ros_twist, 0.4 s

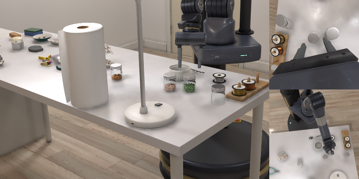R 492 -204 98, 38 -11 -92, -25 -97 1, 62. Camera 2070 -439 636, -93 1 -37, 4 100 -5

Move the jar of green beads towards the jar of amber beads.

twist: {linear: {x: 0.033, y: -0.007, z: -0.082}, angular: {x: 0.00, y: 0.00, z: 0.02}}
gripper: {position: 0.062}
